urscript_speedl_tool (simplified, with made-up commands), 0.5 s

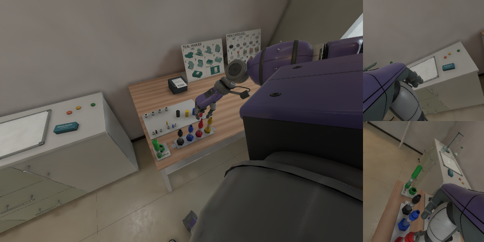R 99 410 369, 1 100 0, -98 1 -18, 16, tips 15 25 125, 15 68 126, 6 44 74, -10 40 66. L -467 131 17, 0 100 0, 71 0 -71, 96, tips 15 12 123, 21 -106 124, 4 -106 125, -13 -107 122. Base. Head -45 50. Camera 576, 0 77 64, 100 0 0

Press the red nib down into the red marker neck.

right: speedl(in_tool([-0.007, -0.008, 0.003, 0.00, -0.01, 0.65]), a=5)
right: rq_move(210)
right: set_thumb([0.000, 0.000, 0.000])
right: set_index([0.000, 0.000, 0.000])
right: set_middle([0.000, 0.000, 0.000])
right: set_ring([0.000, 0.000, 0.000])
left: speedl(in_tool([0.000, 0.000, 0.000, 0.00, 0.00, 0.00]), a=5)
left: rq_move(0)
left: set_thumb([0.000, 0.000, 0.000])
left: set_index([0.000, 0.000, 0.000])
left: set_middle([0.000, 0.000, 0.000])
left: set_ring([0.000, 0.000, 0.000])
set_base([0.000, 0.000, 0.000])
set_head([0.00, 0.00])
